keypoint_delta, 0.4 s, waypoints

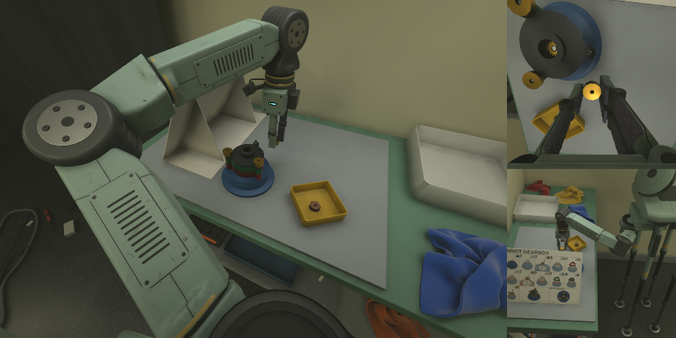R 57 326 445, 1 100 0, 36 -1 93, 24. Base. Head 18 45. Camera 459, 0 71 71, 100 0 0

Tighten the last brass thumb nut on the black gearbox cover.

R456485513526501509473501493 B500500500 E500500
